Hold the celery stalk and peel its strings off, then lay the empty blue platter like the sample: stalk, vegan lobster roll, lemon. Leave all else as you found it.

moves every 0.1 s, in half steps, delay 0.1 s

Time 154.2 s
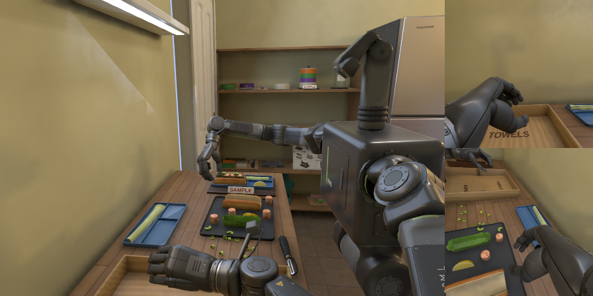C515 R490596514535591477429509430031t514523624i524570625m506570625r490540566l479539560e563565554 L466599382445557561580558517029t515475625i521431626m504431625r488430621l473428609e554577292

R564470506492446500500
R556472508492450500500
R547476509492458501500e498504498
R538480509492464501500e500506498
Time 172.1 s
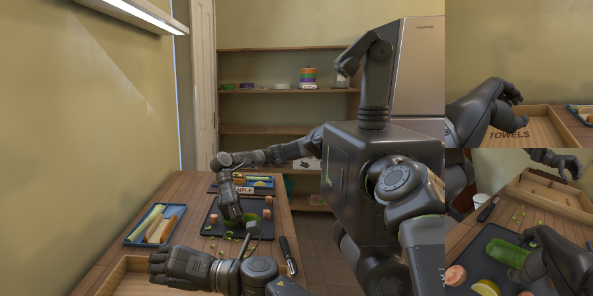C515 R512625477537593494484500401046t515516624i524576625m506577626r490540566l478539560e559586545 L466599382445557561580558517029t515475625i521431626m504431625r488430621l473428609e554577292

Rt500504500i500495500m500495500
Rt500504500i500495500m500495500
Rt500504500i500496500m500494500
Rt500502500i500499500m500499500l500500499
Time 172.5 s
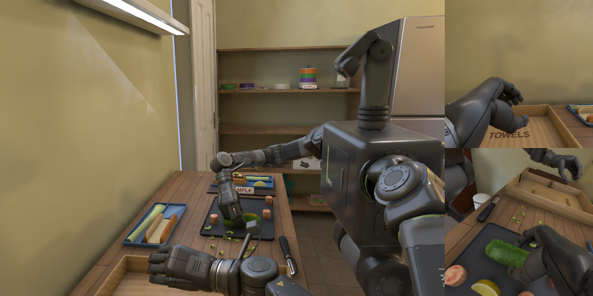C515 R512625477537593494484500401037t515519625i524571625m506571626r490540566l478539560e559586545 L466599382445557561580558517029t515475625i521431626m504431625r488430621l473428609e554577292

Rt500505499m500499499r500500498l501500498
Rr500500497l501500497
R500494500t500506499i500497500m500496499
R500482500r500501498l500500498
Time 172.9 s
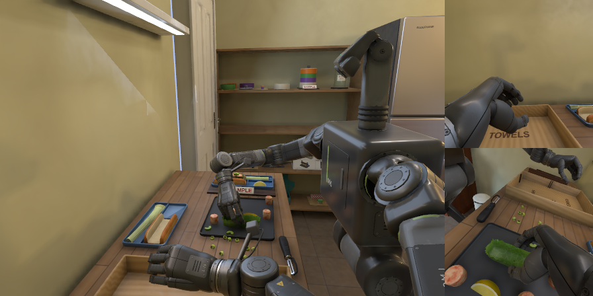C515 R512625477537593494484500401036t515520624i524571626m506572626r490540563l479539558e559586545 L466599382445557561580558517029t515475625i521431626m504431625r488430621l473428609e554577292

R496466501500502500500
R490450500500506500500e491478506
R475444499500516500500r499501498l500501499
R461446497500526500500
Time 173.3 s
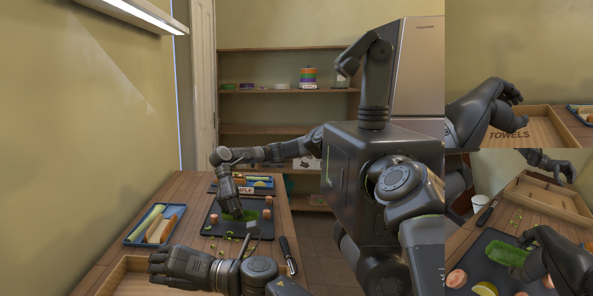C515 R509616477537593493480500402035t515520624i524570626m506571626r490541562l479540556e558582546 L466598382445557561580558517029t515475625i521431626m504431625r488430621l473428609e554577292

R446454496498534500500
R440460493498538500500
R438468494500538500500
R438476494500540500500
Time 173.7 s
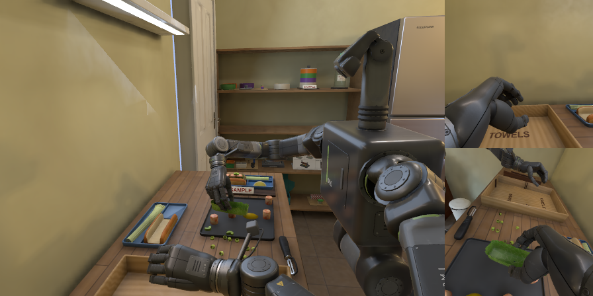C515 R498608476534593483457500410035t515520624i524570626m506571626r490542561l478540555e554581545 L466599382445557561580558517029t515475625i521431626m504431625r488430621l473428609e554577292

R438484494500540500500
R440492493500540500500
R440496493500540500500
R440498493500540502500
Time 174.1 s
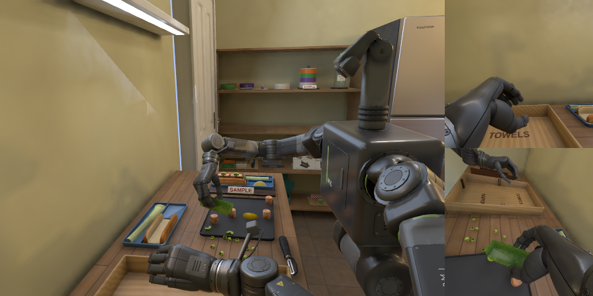C515 R485607474529592475434500425035t515520624i524570626m506571626r490542561l478540555e551581544 L466599382445557561580558517029t515475625i521431626m504431625r488430621l473428609e554577292

R440498495500540502500
R440498493500540502500
R440498493500540500500
R440500493500540500500
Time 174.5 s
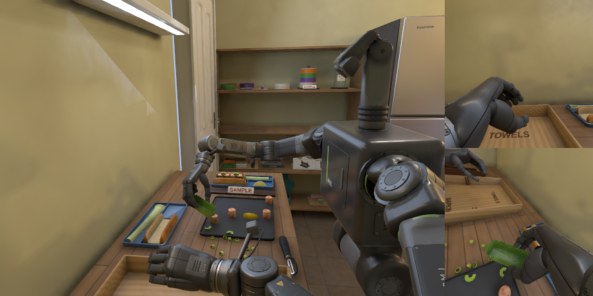C515 R473607473521592468416500446035t515520624i524570626m506571626r490542561l478540555e547582541 L466599382445557561580558517029t515475625i521431626m504431625r488430621l473428609e554577292

R442498493500540500500
R442498493500540502500
R442498493500540502500
R442498493500540500500e470496479
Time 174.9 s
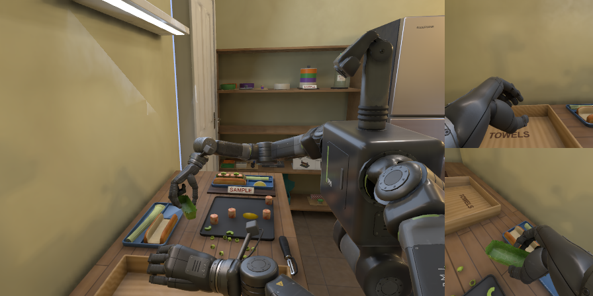C515 R460607472511592464404500471035t515520624i524570626m506571626r490542561l478540555e542582537 L465599382445557561580558517029t515475625i521431626m504431625r488430621l473428609e554577292

R439498491500542500500
R441498491502540500500
R444498492502538502500
R448498494500536502500
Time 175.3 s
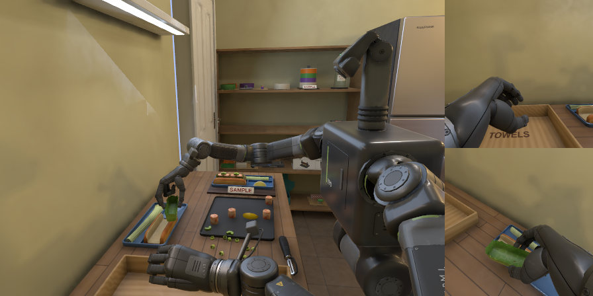C515 R448607470502593462400501498035t515520624i524570626m506571626r490542561l478540555e535582532 L465599382445557561580558517029t515475625i521431626m504431625r488430621l473428609e554577292

R458498496500530502500
R473498495500520500500
R485498499500510500500
R496498501
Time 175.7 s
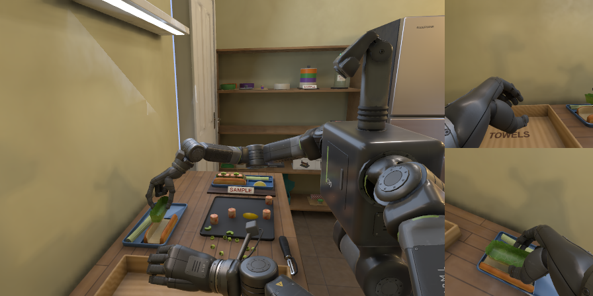C515 R441607469496593462401501512035t515520624i524570626m506570626r490542561l478540555e532582528 L465599382445557561580558517029t515475625i521431626m504431625r488430621l473428609e554577292

hold
hold
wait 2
R504498501t501505500i499497499m500497499
hold
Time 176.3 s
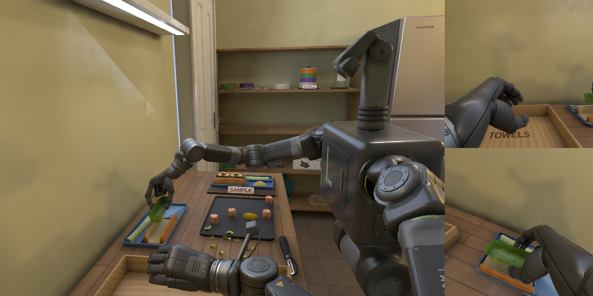C515 R441607469496593462401500513035t515520624i524570626m506570626r490542561l478540555e531582527 L465599382445557561580558517029t515475625i521431626m504431625r488430621l473428609e554577292

hold
hold
R502510500
R504524497
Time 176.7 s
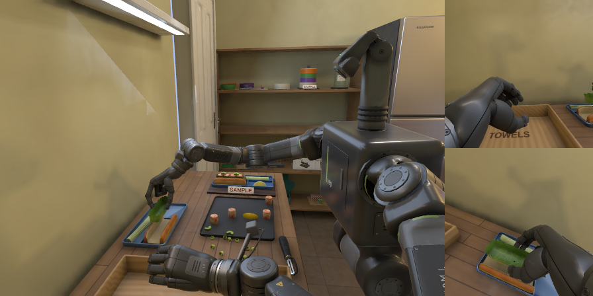C515 R441607469495593462401500513035t516520625i523570625m506570625r490542561l478540555e531582527 L465599382445557561580558517029t515475625i521431626m504431625r488430621l473428609e554577292

R506540497
R504542497
R504540499
R502530500
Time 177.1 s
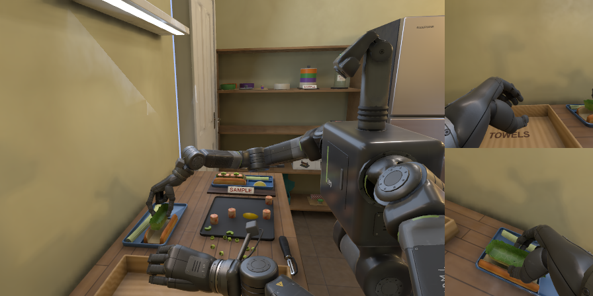C515 R441615469496593462401501513035t516520625i523570625m506570625r490542561l478540555e533586527 L465599382445557561580558517029t515475625i521431626m504431625r488430621l473428609e554577292

R502516500
R502504500
hold
hold
hold
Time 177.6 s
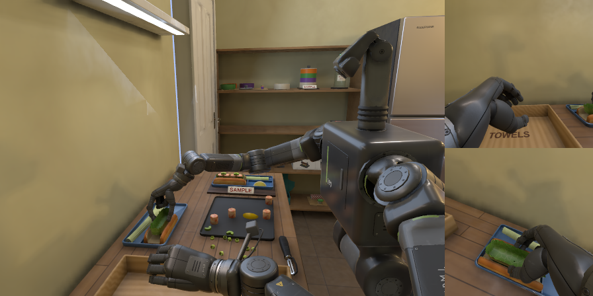C515 R441618468496593462401501513036t516519625i523570625m506570625r490542561l478540555e533587527 L465599382445557561580558517029t515475625i521431626m504431625r488430621l473428609e554577292

Rt500503500i500499500m500499500
R500494502t501500500i500499500m500499500
Rt500499500i500501500m500501500
R502490502t500498500i500502500m500502500
R502482500t500498500i500503500m500503500
R502468502t500497500i500503500m500503500
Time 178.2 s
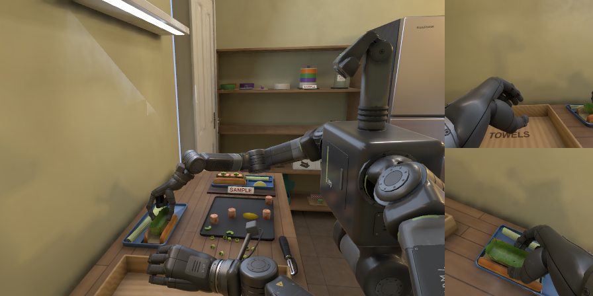C515 R441616469496593462401501513040t516517625i523572626m506572626r490542561l478540555e533587527 L465599382445557561580558517029t515475625i521431626m504431625r488430621l473428609e554577292

R503448504t500495500i500507500m500507500r500500502l500500501
R503432506t499497500l500500502
R503436506r500500502
R503454506t500501500r500500502l500500502e493474505
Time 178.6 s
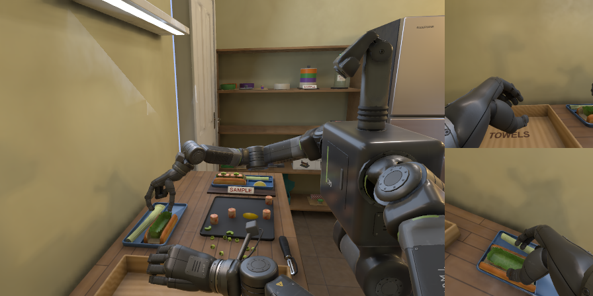C515 R442605469495593462401500513051t515513625i523579626m506579626r490541563l478540557e531582527 L465599382445557561580558517029t515475625i521431626m504431625r488430621l473428609e554577292

R503476504r500500502
R502490502500502500500
Rr500499501
Rr500499501l501499501
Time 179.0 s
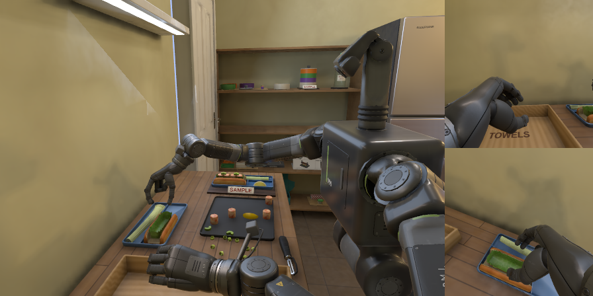C515 R442602470495593462401500514050t515514625i523579626m506579626r490541564l478540558e531580528 L465599382445557561580558517029t515475625i521431626m504431625r488430621l473428609e554577292

hold
Rt500499499i500502500m500499499r500500501
Rt499494500i498508501m499490495
Rt499484501i495517501m499474480
Rt500478499i495518499m500468462
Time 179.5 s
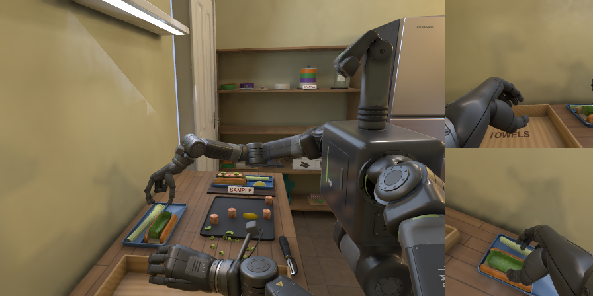C515 R442603470495593462401500514053t515510625i522585626m505572622r490541566l479539559e531580528 L465599382445557561580558517029t515475625i521431626m504431625r488430621l473428609e554577292

Rt501481497i494516497m501478458
Ri496510497
Rt500495499
Rm500500496
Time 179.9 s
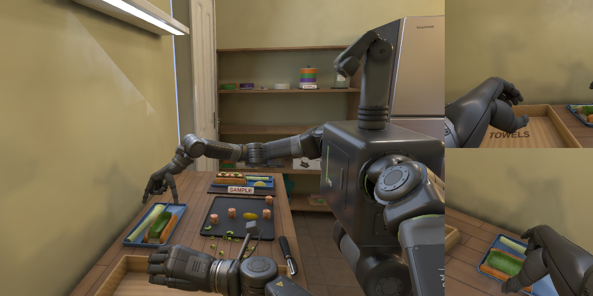C515 R442603469495593462401500514070t515489623i516605624m506544577r490541566l479539559e531580528 L465599382445557561580558517029t515475625i521431626m504431625r488430621l473428609e554577292

hold
R503498504500498500500t500508502i500490502m500500499
R512498510498494500500t500514501i500485502
R526500519498490498500t500515501i500484501
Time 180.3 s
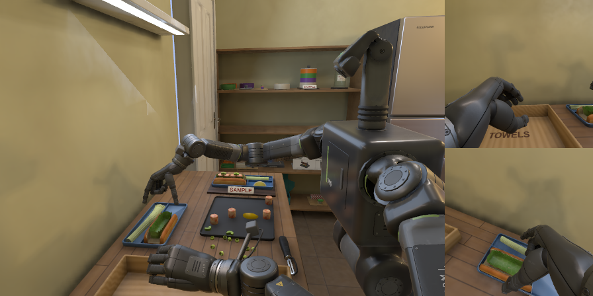C515 R442603470496593462401501513064t515492624i515599625m506544574r490541566l479539559e531580528 L465599382445557561580558517029t515475625i521431626m504431625r488430621l473428609e554577292

R549502535493482497500t500511500i500488500
R571506550491472496500t500511500i500488500
R587506563489466494500t500512500i500495500
R594508568489462494500i500495500
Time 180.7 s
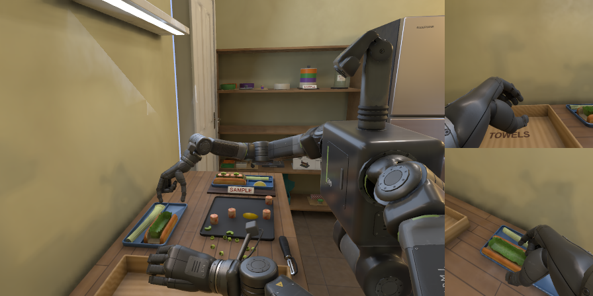C515 R452604477503591458400503499039t515509625i515582625m506544574r490541566l479539559e539581535 L465599382445557561580558517029t515475625i521431626m504431625r488430621l473428609e554577292

R597508569489462494500t500503500i500496500
R598508567487460494500t500502500
R596508565486460492500i500497500
R596508565488460492500t500504500i500496500m500500497r500500498l500500498
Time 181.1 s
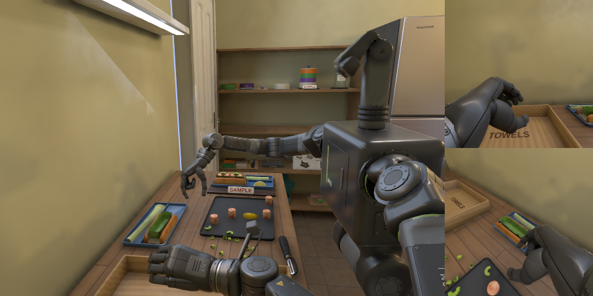C515 R474606491520586454405506470030t515516625i515577625m506544574r490541566l479539559e559578549 L466599382445557561580558517029t515475625i521431626m504431625r488430621l473428609e554577292

R596510567488460492500t500501500i500498500m501500500r500499500l501500500
R598510567488460492500i500501500m500500501l500500501
R596510567486460492500r500500501
R596510565486460492500
